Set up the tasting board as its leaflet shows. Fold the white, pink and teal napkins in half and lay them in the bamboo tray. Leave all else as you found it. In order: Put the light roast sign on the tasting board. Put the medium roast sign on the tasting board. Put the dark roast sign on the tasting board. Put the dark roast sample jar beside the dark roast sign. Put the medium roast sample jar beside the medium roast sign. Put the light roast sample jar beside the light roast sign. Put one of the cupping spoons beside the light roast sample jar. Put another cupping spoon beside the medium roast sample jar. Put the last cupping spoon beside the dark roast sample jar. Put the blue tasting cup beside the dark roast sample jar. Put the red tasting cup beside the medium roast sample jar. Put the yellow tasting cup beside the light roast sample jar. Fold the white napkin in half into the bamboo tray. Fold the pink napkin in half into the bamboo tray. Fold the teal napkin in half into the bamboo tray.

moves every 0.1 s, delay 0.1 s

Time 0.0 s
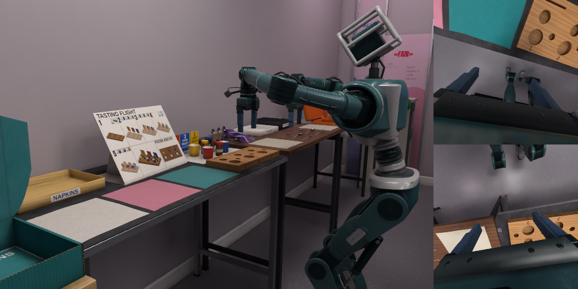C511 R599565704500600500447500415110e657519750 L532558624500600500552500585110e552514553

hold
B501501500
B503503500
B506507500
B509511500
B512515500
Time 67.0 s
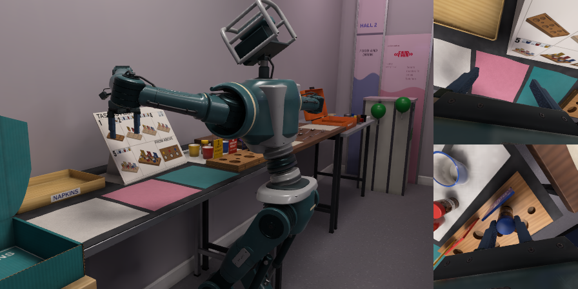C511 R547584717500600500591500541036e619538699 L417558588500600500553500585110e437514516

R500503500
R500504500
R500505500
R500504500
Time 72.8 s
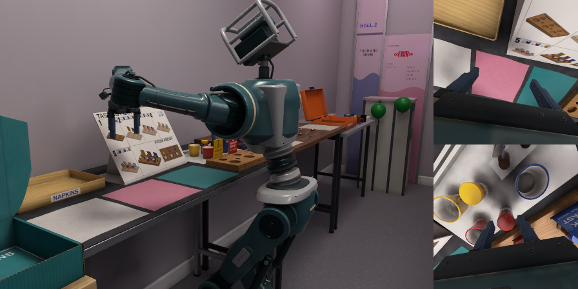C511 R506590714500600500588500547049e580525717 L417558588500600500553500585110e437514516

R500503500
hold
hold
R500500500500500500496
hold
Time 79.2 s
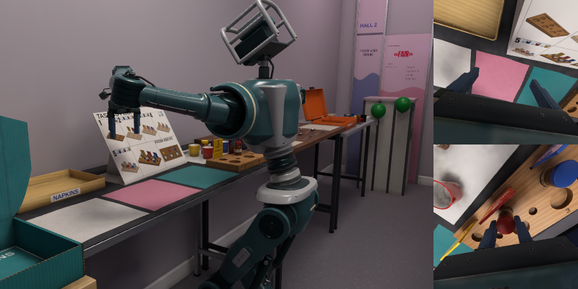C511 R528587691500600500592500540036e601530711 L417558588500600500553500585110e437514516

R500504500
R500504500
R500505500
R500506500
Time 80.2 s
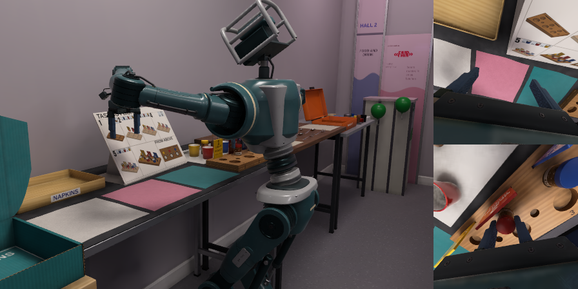C511 R528590691500600500592500540036e601530711 L417558588500600500553500585110e437514516

hold
hold
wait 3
R500497500
R500493500
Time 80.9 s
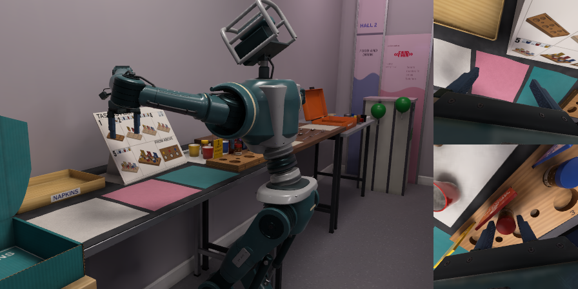C511 R528590691500600500592500540046e601530711 L417558588500600500553500585110e437514516

R500487500
R500481500
R500475500
R499470501
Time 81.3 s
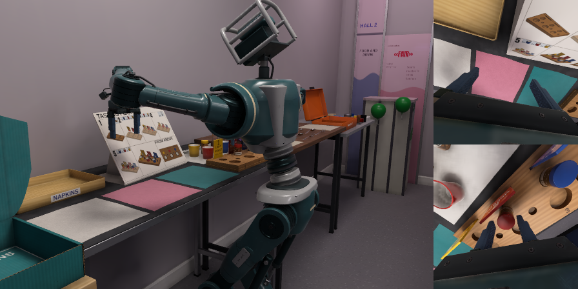C511 R528585691500600500592500540046e601530711 L417558588500600500553500585110e437514516

R498470502
R495473504
R487482510
R480491515500499499500
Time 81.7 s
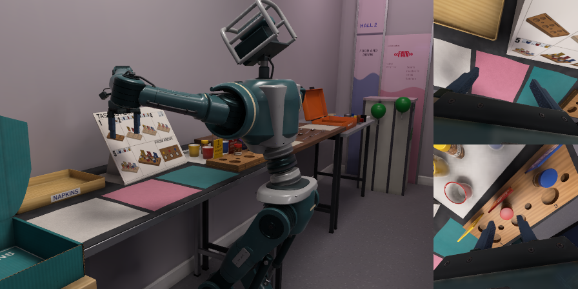C511 R527572692499600500592501540046e599527712 L417558588500600500553500585110e437514516

R476497519
R474500520500499500500
R473500521e479491505
R473500521
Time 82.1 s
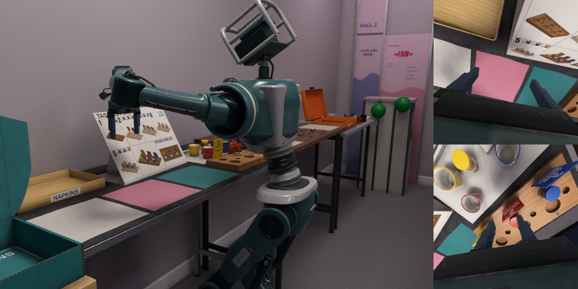C511 R517570700500600499591500541046e590525715 L417558588500600500553500585110e437514516

R473500521501499501500
R473500521
R473500521
R473500521500499500500
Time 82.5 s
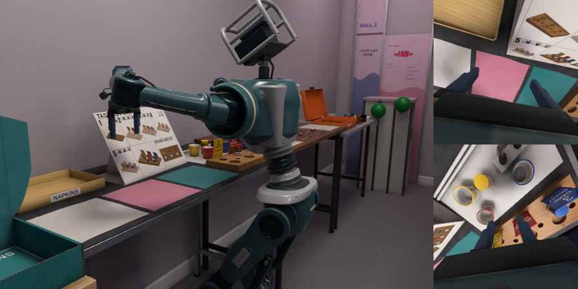C511 R506570710500600500591500542046e580521717 L417558588500600500553500585110e437515516

R473500521
R474501520
R477504518
R480509515501499500500
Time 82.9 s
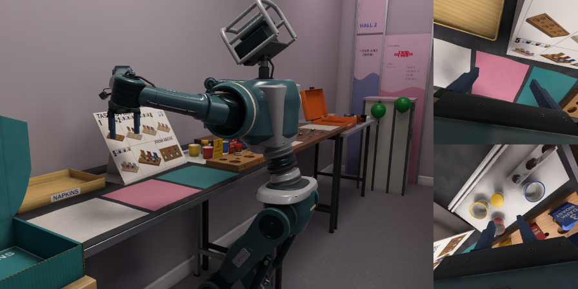C511 R494570719501600499590500543046e569520717 L417558588500600500553500585110e437515516

R487517510e487500499
R494526505
R499530502
R500532500
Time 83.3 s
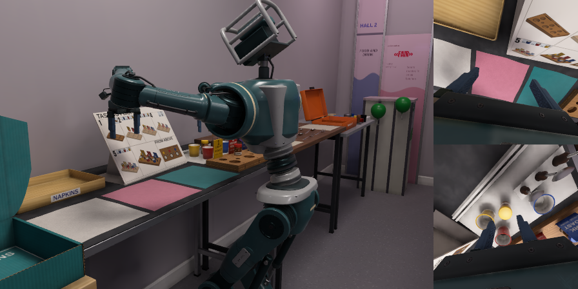C511 R488577724501600500590499544046e562521717 L417558588500600500553500585110e437515516

R500527500
R500521500
R500514500
R500509499
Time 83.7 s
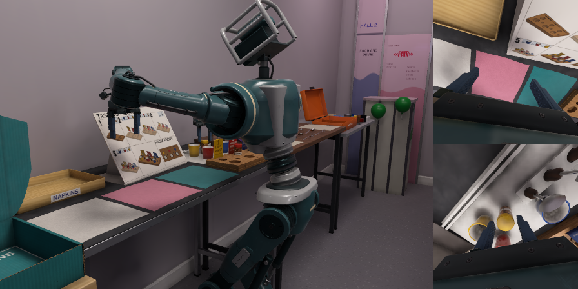C511 R488589724501600500590499544046e562525718 L417558588500600500553500585110e437515516

R500504500
hold
hold
hold
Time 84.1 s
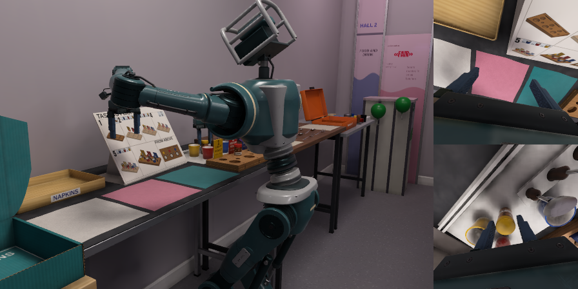C511 R488591724501600500590499544046e562526718 L417558588500600500553500585110e437515516

R500500500500500501496
hold
R500500500500500500496
R500500500500500500496
hold
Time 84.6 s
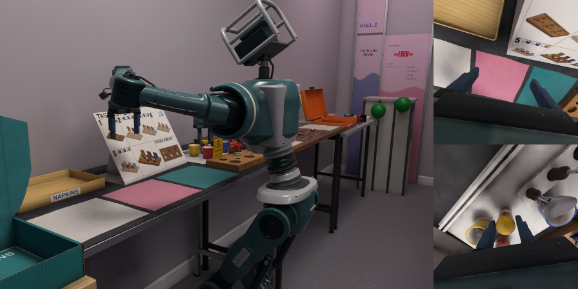C511 R488591724500600500590500544042e562526718 L417558588500600500553500585110e437515516

R500500500500500500496
hold
R500500500500500500496
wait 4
R500497500
